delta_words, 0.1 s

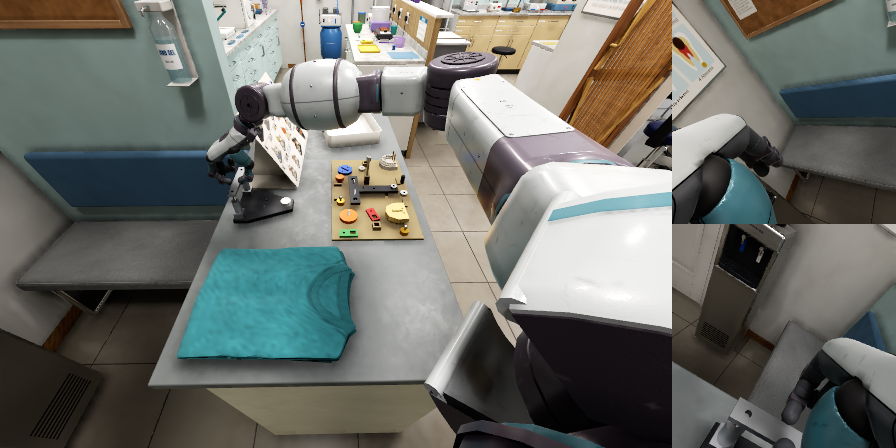R -300 459 623, 2 100 -1, -100 2 0, 7, tips 24 36 134, 27 73 135, 9 55 80. L -562 101 206, 0 100 0, 73 1 -68, 119, tips 22 14 152, 30 -130 154, 6 -130 154. Base. Head -47 45. Camera 568, 0 71 70, 100 0 0

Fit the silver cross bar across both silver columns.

R left 1 down 5 near 2 tipnear 1 tipright 1 close 7t500503498i501496498m500500500 L right 0 B500500500
